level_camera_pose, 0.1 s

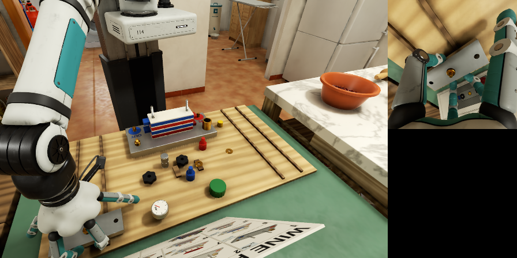R -215 448 192, 0 100 0, 38 0 -93, 53, tips 0 -35 146, 106 -35 135, 18 29 145, -19 29 145, -106 -34 135. Base. Camera 481, 2 63 78, 100 -3 0
R446612298500600500538500407053t500500500i500500500m500500500r500500500l500500500 B500500500

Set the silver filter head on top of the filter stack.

R446610298500600500538500407039t500521491i494502505m494484494r507484494l506502505
